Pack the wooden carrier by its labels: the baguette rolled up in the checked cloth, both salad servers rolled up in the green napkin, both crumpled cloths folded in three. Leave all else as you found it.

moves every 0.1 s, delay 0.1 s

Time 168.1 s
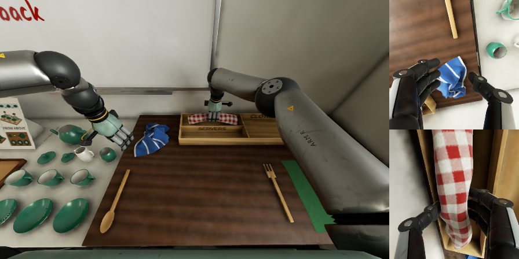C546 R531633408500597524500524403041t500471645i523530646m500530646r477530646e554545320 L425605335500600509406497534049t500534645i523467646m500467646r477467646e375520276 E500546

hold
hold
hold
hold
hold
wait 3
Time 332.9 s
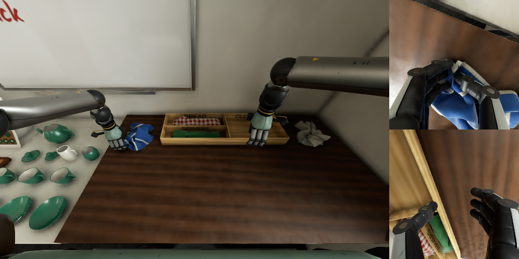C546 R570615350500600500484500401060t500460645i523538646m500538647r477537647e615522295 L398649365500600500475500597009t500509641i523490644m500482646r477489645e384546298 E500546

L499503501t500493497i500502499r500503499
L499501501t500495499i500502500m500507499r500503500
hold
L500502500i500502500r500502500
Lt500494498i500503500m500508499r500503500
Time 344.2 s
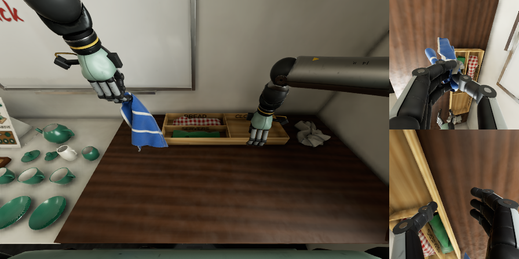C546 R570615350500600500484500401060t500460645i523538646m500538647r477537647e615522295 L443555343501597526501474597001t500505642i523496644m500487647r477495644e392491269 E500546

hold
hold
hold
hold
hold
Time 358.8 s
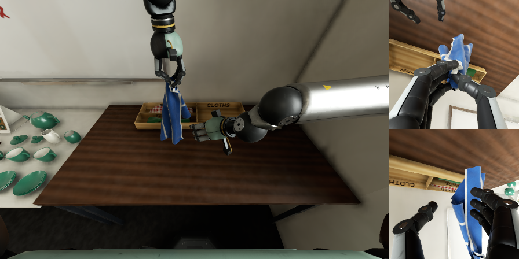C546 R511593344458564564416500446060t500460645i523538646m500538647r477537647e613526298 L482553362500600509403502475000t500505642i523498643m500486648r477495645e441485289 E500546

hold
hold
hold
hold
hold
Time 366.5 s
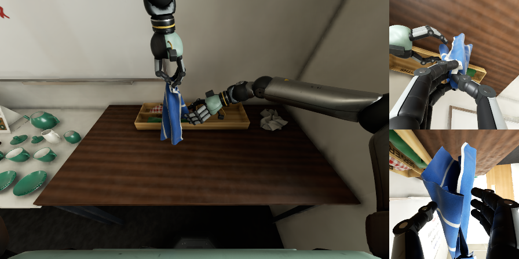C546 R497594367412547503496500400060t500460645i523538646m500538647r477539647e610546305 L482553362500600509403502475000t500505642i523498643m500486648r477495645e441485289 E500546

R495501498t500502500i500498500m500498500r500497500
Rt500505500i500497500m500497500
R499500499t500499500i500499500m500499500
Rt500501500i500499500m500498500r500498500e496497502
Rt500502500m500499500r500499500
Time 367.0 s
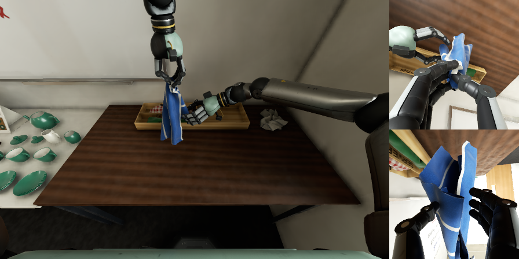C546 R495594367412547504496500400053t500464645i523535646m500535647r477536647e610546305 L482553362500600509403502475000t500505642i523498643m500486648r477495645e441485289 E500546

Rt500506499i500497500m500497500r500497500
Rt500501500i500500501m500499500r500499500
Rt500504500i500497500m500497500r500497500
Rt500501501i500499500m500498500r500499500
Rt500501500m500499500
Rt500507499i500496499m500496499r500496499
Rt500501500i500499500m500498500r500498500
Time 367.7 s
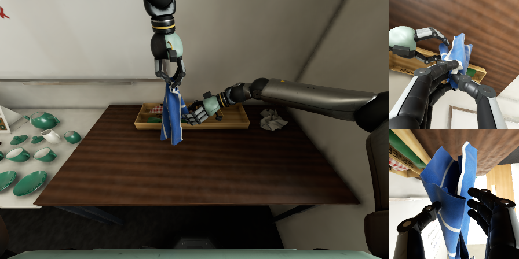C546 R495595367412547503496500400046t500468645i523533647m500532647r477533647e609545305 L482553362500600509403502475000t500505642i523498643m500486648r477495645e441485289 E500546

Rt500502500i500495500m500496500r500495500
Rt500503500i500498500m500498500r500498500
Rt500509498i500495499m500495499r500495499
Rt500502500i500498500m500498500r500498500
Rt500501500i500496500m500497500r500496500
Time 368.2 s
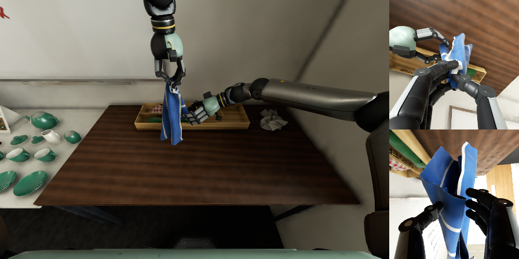C546 R495595367412547503496500400038t500473644i523529646m500528646r477529646e609545305 L482553362500600509403502475000t500505642i523498643m500486648r477495645e441485289 E500546

Rt500503500i500498500m500498500r500498500
Rt500510497i500495499m500494499r500495499
Rt500516495i500493498m500492498r500493498
Ri500493498m500492498r500492498
Rt500511497i500493499m500493499r500493499
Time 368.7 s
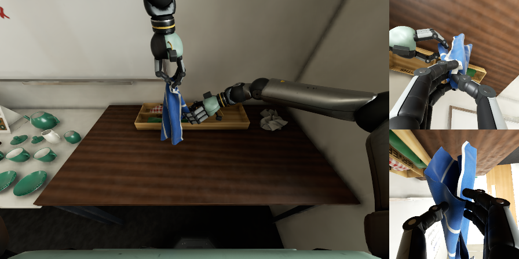C546 R495595367412547503496500400019t500484642i523522645m500521645r477522645e609545305 L482553362500600509403502475000t500505642i523498643m500486648r477495645e441485289 E500546

Ri500495500m500495500r500494500
Rt500505499i500495500m500496500
Rt500504500i500495500m500496500r500496500
Rt500504499m500496499r500496499
Rt500504499i500496499m500496499r500496499
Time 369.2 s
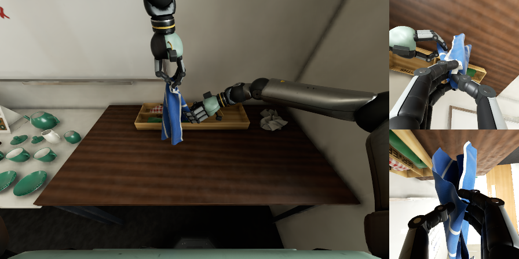C546 R495595367412547503496500400003t500493639i523514644m500514645r477514645e609545305 L482553362500600509403502475000t500505642i523498643m500486648r477495645e441485289 E500546

Rt500504499i500496499m500496499r500496499
hold
Rt500504499i500498500m500495499
Rt500504499i500498500r500498500
hold
Rt500505499i500498500m500494499r500498500
Rr500498500
Rt500506498i500498500m500493498
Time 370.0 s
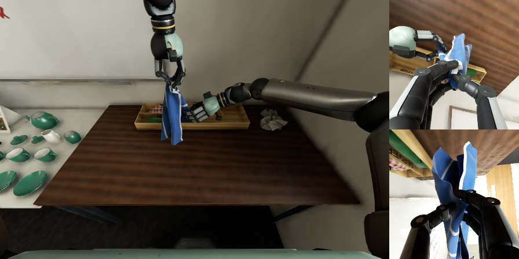C546 R495595367412547503496500400000t500496641i523508644m500513646r477508644e609545305 L482553362500600509403502475000t500505642i523498643m500486648r477495645e441485289 E500546

Rm500492498r500498500
Rt500506497i500498500r500498500
Rt500507497
Rm500491497r500498500
Ri500499500
Rt500507497i500499500m500490497
Rr500499500
Ri500499500r500499500
Rt500508497i500499500
Rm500489497r500498500
Rt500508496i500498499
Rt500508496i500498500m500488496
Rt500509496
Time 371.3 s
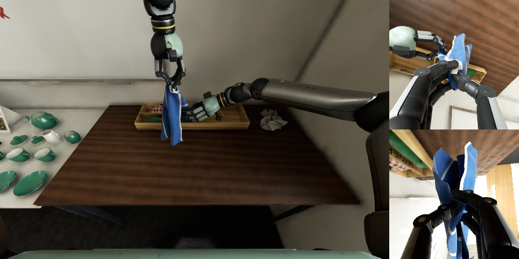C546 R495595367412547503496500400000t500497642i523504643m500514647r477504644e609545305 L482553362500600509403502475000t500505642i523498643m500486648r477495645e441485289 E500546

Rr500498499
Ri500499500m500487496
R503496496500500498500t500509495 L498499496500503500500
R509490491500500495500i500499500 L496499492499510501500
R513486487500500492500t500510495i500499500r500498500 L495499489499515501500
R513486486500500491500m500486495 L495499488499517500500
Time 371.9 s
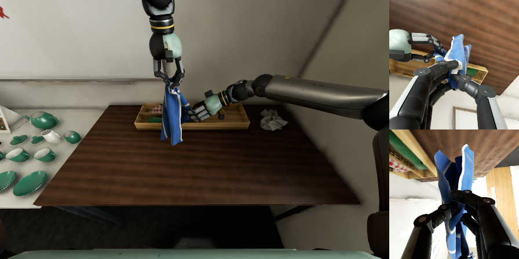C546 R498592365414551503496500400000t500497642i523503644m500514648r477503644e611543304 L481553360500600508401501485000t500505642i523498643m500486648r477495645e440485288 E500546

R513486487500500491500 L495499489498517500500
R512486487499500490500i500499500 L495501490498517501500
R513487488499500490500 L496501490499517501500
R513487487500500491500 L495500489499518501500
R512486486500500491500 L495500488498517501500
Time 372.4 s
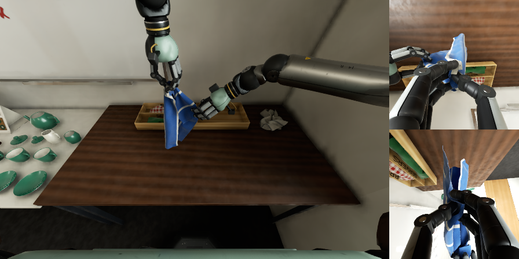C546 R506586359424565503496500400000t500497643i523502644m500514648r477501644e614532299 L479554355501600505401500517000t500505642i523498643m500486648r477496645e436482285 E500546

R511486486499499490500m500485495 L496500488498517500500
R511487487499499490500 L496500489499517500500m500513495
R510488488500500491500r500499500 L496500490499517501500
R510487488500500491500i500499500 L497501489498517501500
R510486487499500491500t500511495 L499501488498517501500e499500498
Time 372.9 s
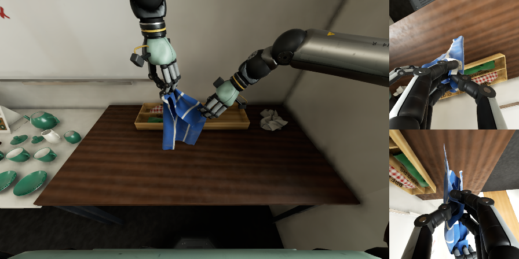C546 R513579352437578503496500400000t500497643i523502644m500514648r477501644e614520294 L477554349500600501414500550000t500505642i523499643m500486648r477496645e434480281 E500546

R509487487499499491500 L498501489499517500500e497501500
R509487487498499490500 L497501490498517499500e495503502
R508487488497499490500t500511494i500499499m500484494r500499499 L497501489497518499500e495502502
R508488488497498491500 L498502489497518499500
R508488488497498491500 L498502489498517499500
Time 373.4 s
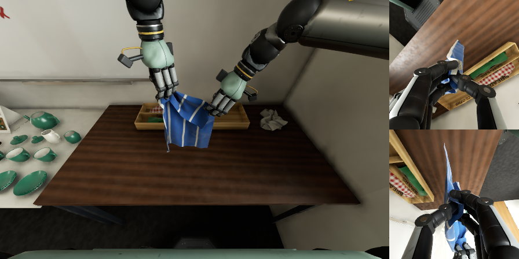C546 R518573346450587499497498400000t500498643i523501643m500514648r477500643e610512292 L477555344501600497432503573000t500504642i523499643m500486648r477496645e431480280 E500546

R509488487497498491500e485479495 L499502489498517499500
R508488487498499491500 L498502489498517498500e496502502
R507488487498499491500 L498502489497517498500e496504504
R507488488497498490500 L498503489497518499500
R507489488497498490500 L499504490498518499500
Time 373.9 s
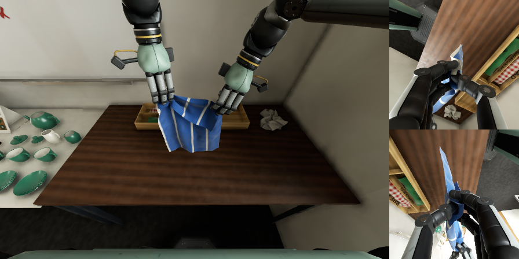C546 R523566340465593494499493400000t500498643i523500643m500514648r477500643e604501289 L476556339502600492459508591000t500504642i523499643m500486648r477496645e429480280 E500546

R507489488497499491500 L499503489498518499500
R507489487497499491500 L499503488498517499500e498502503
R506489487497498491500 L500503489498517498500e497503505
R505489488497498491500e474477489 L499504490497517498500
R504492491498499493500e477479488 L499503492498513499500
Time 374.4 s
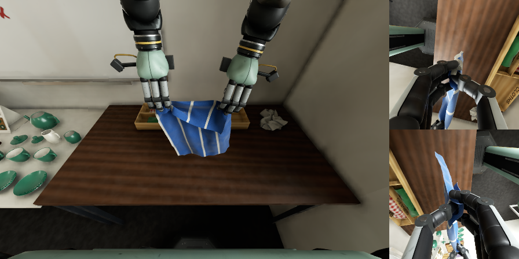C546 R528560333483598487501487401000t500498643i523500643m500514648r477500643e592489284 L476559333501599487495513599000t500504642i523499643m500486648r477496645e427480279 E500546

R502495494e487489494 L499501495499506500500
Re495498500 Lr500503499
L501499499500500500500
hold
hold
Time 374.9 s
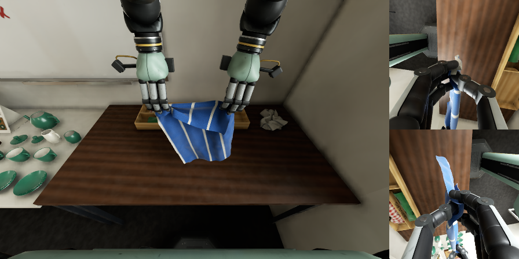C546 R529559332486598486501486401000t500498643i523500643m500514648r477500643e589486282 L476559332500599486500514599000t500504642i523499643m500486648r477497644e428479278 E500546

hold
hold
hold
hold
L500500499
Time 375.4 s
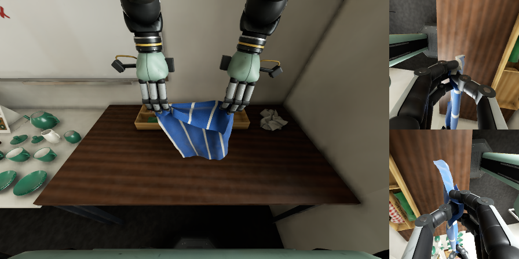C546 R529559332486598486501486401000t500498643i523500643m500514648r477500643e590486282 L476559332500599486500514599000t500504642i523499643m500486648r477497644e428479278 E500546

hold
hold
hold
hold
hold
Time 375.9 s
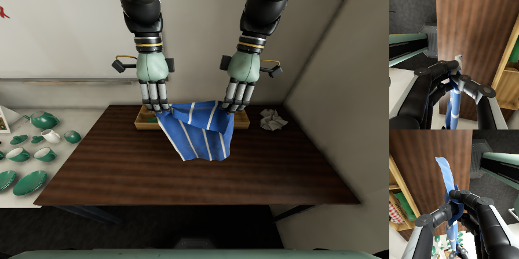C546 R529559332486598486501486401000t500498643i523500643m500514648r477500643e590486282 L476559332500599486500514599000t500504642i523499643m500486648r477497644e428479278 E500546

hold
hold
hold
hold
hold
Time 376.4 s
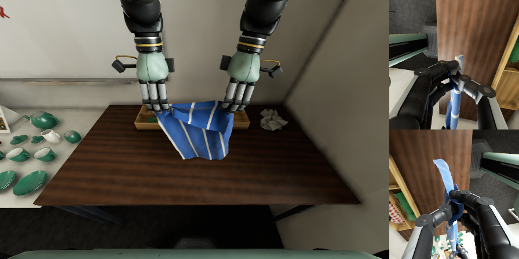C546 R529559332486598486501486401000t500498643i523500643m500514648r477500643e590486282 L476559332500599486500514599000t500504642i523499643m500486648r477497644e428479278 E500546

hold
hold
hold
hold
hold
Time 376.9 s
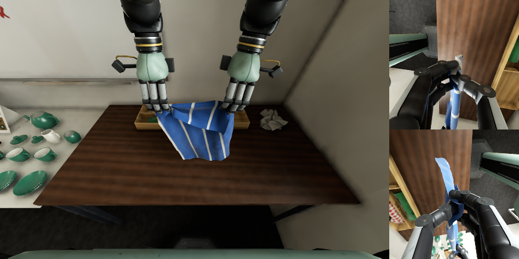C546 R529559332486598486501486401000t500498643i523500643m500514648r477500643e590486282 L476559332500599486500514599000t500504642i523499643m500486648r477497644e428479278 E500546

hold
hold
hold
hold
hold
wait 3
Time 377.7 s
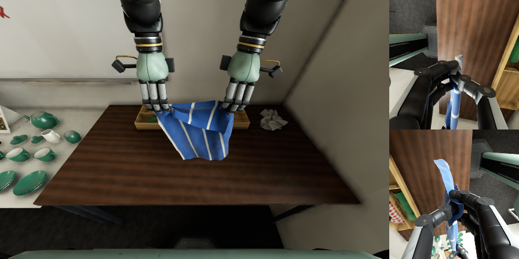C546 R529559332486598486501486401000t500498643i523500643m500514648r477500643e590486282 L476559332500599486500514599000t500504642i523499643m500486648r477497644e428479278 E500546

hold
hold
hold
hold
R500500497500500499500 L500500497
R500504491499502498500 L500501492499500500500
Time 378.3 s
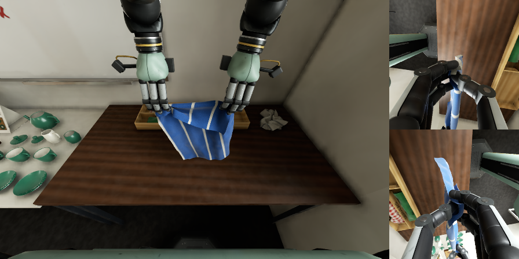C546 R529559332486598486501486401000t500498643i523500643m500514648r477500643e590486282 L476559332500599486500514599000t500504642i523499643m500486648r477497644e428479278 E500546

R500508485497504497500 L501503486498500500500
R501510482496504496500 L501504483497500500500
R501510482496504496500 L501505482496500500500
R500510483497504496500 L501505482497500500500
R501511483497505496500e500500501 L502505482497500500500
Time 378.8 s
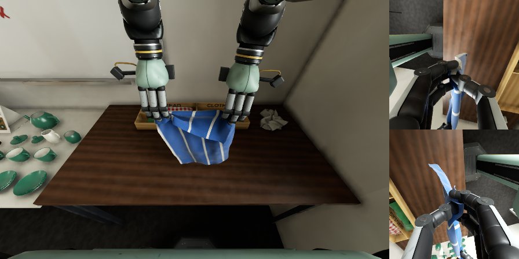C546 R529564324491598482493481402000t500498643i523500643m500514648r477500643e591487283 L476562325500598481500519598000t500504642i523499643m500486648r477497644e425480278 E500546

R501511482496505496500e499497498 L502505482496500500500
R501510482496504496500e499499499 L501504482496500500500
R501510482497504496500e500502502 L501504483497500500500
R501510482497505496500 L502505483497500500500
R501510483496505497500 L502505483497500500500
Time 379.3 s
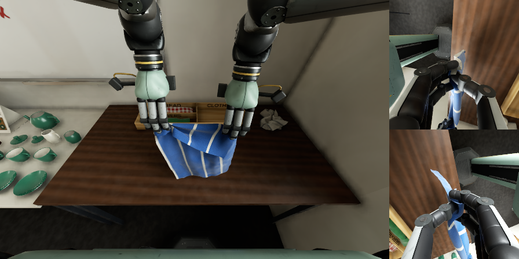C546 R530570315496597477483476404000t500498643i523500643m500514648r477500643e592487282 L477564316500597475500525597000t500504642i523499643m500486648r477497644e420482279 E500546

R501511483496505497500 L501505482496500500500
R501510483497504496500 L502504483496500499500
R501510482497504496500 L502504482497500499500
R500510482496504496500 L501504482497500500500
R501510482496505496500 L501504483497500500500
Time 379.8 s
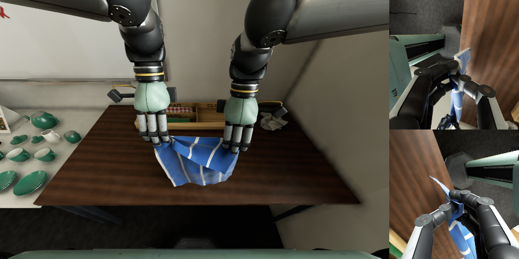C546 R530576306500596470473472408000t500498643i523500643m500514648r477500643e594490285 L478567307500595470500530595000t500504642i523499643m500486648r477497644e416484280 E500546

R501511482496505496500 L502505482496500500500
R501511483497505496500r500499500 L502505482496500500500
R501510483497504496500 L501505483497500500500
R501509483497504497500e500504505 L501505484497500500500
R501505490498503498500e500502502 L501502490
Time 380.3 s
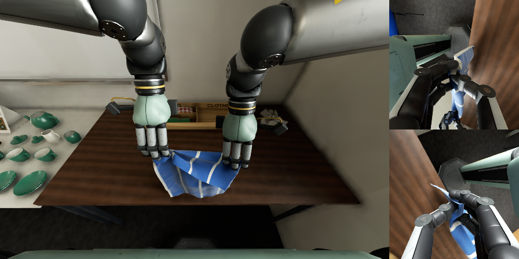C546 R531582297505593464464468413000t500498643i523500643m500514648r477501643e594494288 L479570298500593464500536593000t500504642i523499643m500486648r477497645e412487282 E500546

R501502496 L500500495
hold
hold
hold
hold
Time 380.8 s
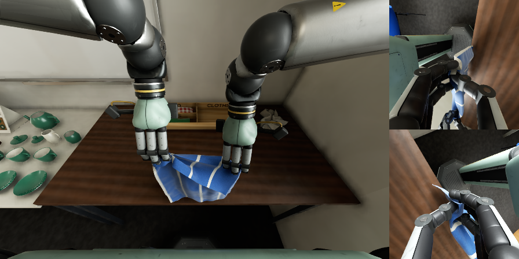C546 R531583296505593463461467414000t500498643i523500643m500514648r477501644e595494289 L479571296500593463500537593000t500504642i523499643m500486648r477497645e411488283 E500546

L500499499
hold
hold
hold
hold
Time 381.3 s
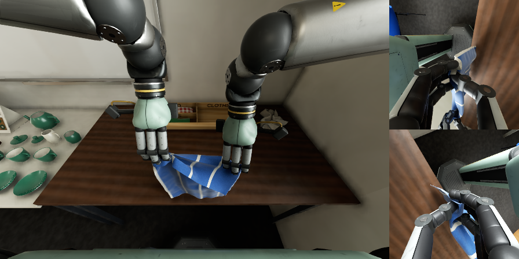C546 R531583296505593463461467414000t500498643i523500643m500514648r477501644e595494289 L479571296500593462500538593000t500504642i523499643m500486648r477497645e411488283 E500546

hold
hold
hold
hold
hold
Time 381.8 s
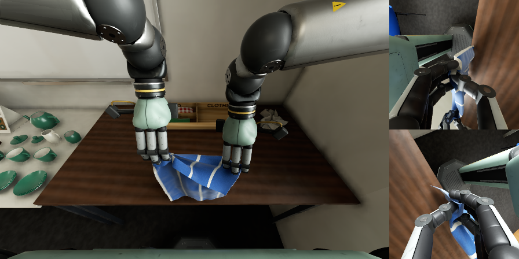C546 R531583296505593463461467414000t500498643i523500643m500514648r477501644e595494289 L479571296500593463500537593000t500504642i523499643m500486648r477497645e411488283 E500546

hold
hold
hold
hold
R500502507 L500501507
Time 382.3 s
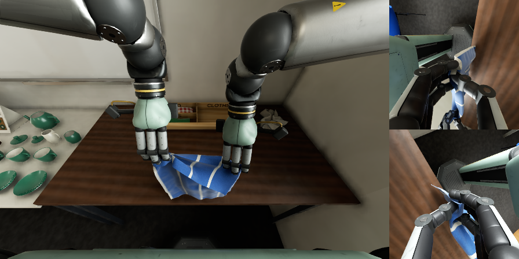C546 R531583296505593463461467414000t500498643i523500643m500514648r477501644e595494289 L479571296500593463500537593000t500504642i523499643m500486648r477497645e411488283 E500546

R500504515 L500503515
R500506519 L500505519
R500506519 L500507519
R500506517500500500500 L499507518e512499505
R500507516 L499507517
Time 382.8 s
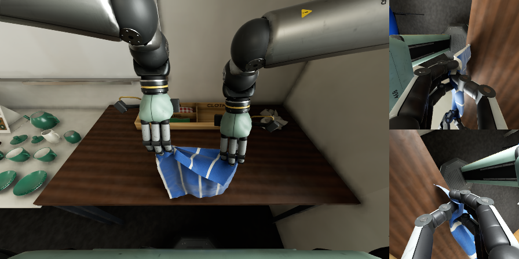C546 R531586305505592462462467414000t500498643i523500643m500514648r477501644e590495292 L479574306500593462500538593000t500504642i523499643m500486648r477497645e417488286 E500546

R500509517 L500508516
R500511517501499500500 L500510517501500500500
R500513518 L500513519
R500515518501499501500 L500515518502500500500
R500517517501499501500 L499516518
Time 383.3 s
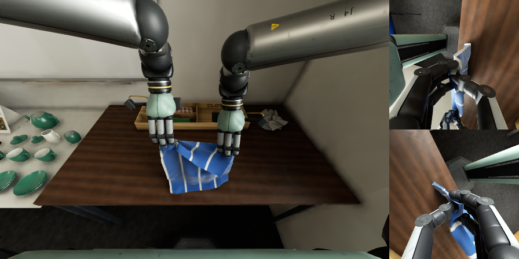C546 R531592314505593463462467413000t500498643i523500643m500514648r477501644e586497296 L479579315500593463500537593000t500504642i523499643m500486648r477497645e421489290 E500546

R500518517e488507510 L500517517
R500519517501499500500 L500518517502500500500
R500520517 L499519517
R500521516501499501500 L499520518
R500521516501499501500 L500521518501500500500
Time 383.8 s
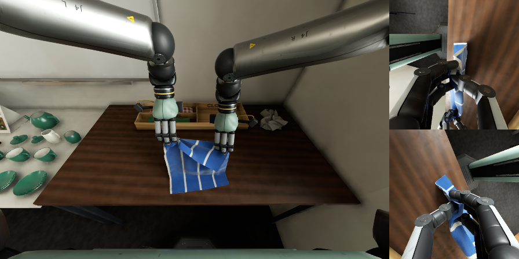C546 R531603324505593464464468412000t500498643i523500643m500514648r477501644e580502302 L479590325500594465500535594000t500504642i523499643m500486648r477497645e426494296 E500546

R500521517 L500522517502500500500
R500522516501499500500 L500522517
R500522516 L499522517502500500500
R500522516501499500500e492522514 L500522518e508519516
R500521516e493522513 L500521518502500500500e508520515
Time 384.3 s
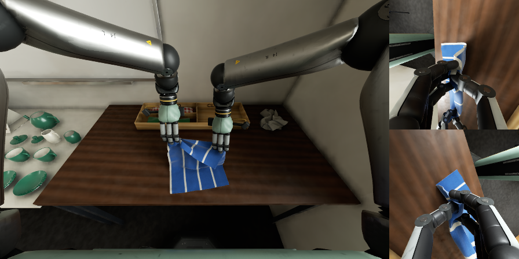C546 R531616335505593464466468411000t500498643i523500643m500514648r477501644e574513310 L479603337500594467501533594000t500504642i523499643m500486648r477497645e431504305 E500546

R500520516501499501500 L500521518e507521514
R500519516 L500521518502500500500e508523515
R500516515502499500500e490518509 L500519517e509521513
R500516515502498501500e494521509 L499518518503500500500e508520511
R500516514502498502500e494519507 L500518518505500500500e505520510
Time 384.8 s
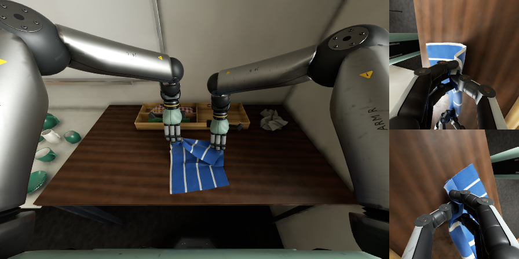C546 R531625343505594466468469410000t500498643i523500643m500514648r477500643e570520314 L480614346500595469501531595000t500504642i523499643m500486648r477497645e435513311 E500546

R500516515503497502500e493516506 L500518519506500500500e505519509
R500516515503497502500e494518506 L500518519506500500500e507516508
R500516515503497502500e495520507 L499519519505500500500e507517507
R500516514503497502500 L500519519505500500500e506521508
R500515514503497502500 L500518519506500500500e506521508
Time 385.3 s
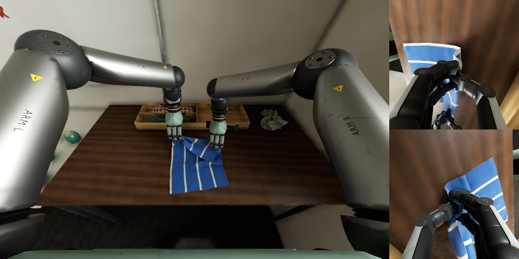C546 R531636352503595470475472407000t500498643i523500643m500514648r477500643e568531317 L479625358500598479501521598000t500504642i523499643m500486648r477497645e437524316 E500546

R500514514503497502500e492518505 L500518519506500500500
R500513513503498502500e494521505 L499517518506500500500
R500512512502498502500 L500517518506500500500e506521506
R500508512502497502500 L500514517505499500500e505520505
R500506512503497502500 L499514516505499500500
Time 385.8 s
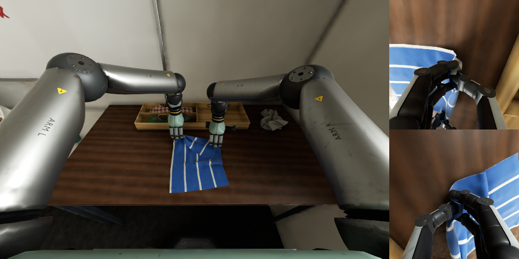C546 R531642359501596474480474405000t500498643i523500643m500514648r477500643e565537319 L480634368500599487501513599000t500504642i523499643m500486648r477497644e439531318 E500546

R500505511504497502500 L499513515505500500500
R501504510504497501500 L500511514505500500500e507515503
R501503510504497501500e495511502 L500511514505500500500e506519503
R500503510504498501500e497513502 L500511513505500500500e506519503
R500503509504498500500e495508501 L499511512504500500500e508513502
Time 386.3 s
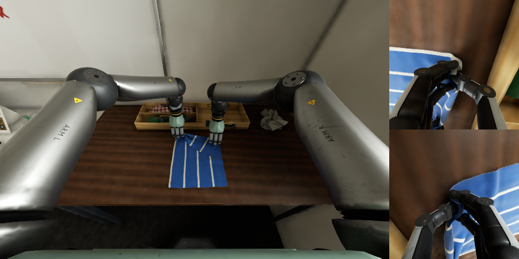C546 R531645366500598480486480403000t500498643i523500643m500514648r477500643e564541320 L480641377500600496500504600000t500504642i523499643m500486648r477497644e442539320 E500546

R500502508504497500500 L500509512504500500500e507511502
R500500508504497501500 L500507511505500500500e507511501
R500500507503497501500 L500507510505500500500
L499505505
L499501501
